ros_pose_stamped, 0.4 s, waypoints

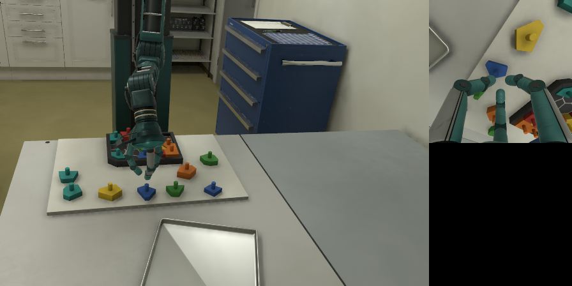R 515 -125 85, -1 0 -100, -100 -1 1, 22, tips 0 -19 152, 16 10 152, -17 10 153. Base. Camera 1451 -353 691, -81 37 -46, 37 92 10
pose: {position: {x: 0.5152, y: -0.1248, z: 0.0849}, orientation: {x: 0.711, y: -0.704, z: -0.003, w: 0.003}}
gripper: {position: 0.0220}
thumb: {thumb_x: 0.0000, thumb_y: -0.0191, thumb_z: 0.1525}
index: {index_x: 0.0165, index_y: 0.0095, index_z: 0.1523}
middle: {middle_x: -0.0170, middle_y: 0.0098, middle_z: 0.1528}
base: {forward: 0.0000, left: 0.0000, turn_left: 0.000}

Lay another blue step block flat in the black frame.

pose: {position: {x: 0.5271, y: -0.1244, z: 0.0706}, orientation: {x: 0.704, y: -0.710, z: -0.002, w: -0.002}}
gripper: {position: 0.0215}
index: {index_x: 0.0167, index_y: 0.0093, index_z: 0.1523}
middle: {middle_x: -0.0170, middle_y: 0.0097, middle_z: 0.1528}
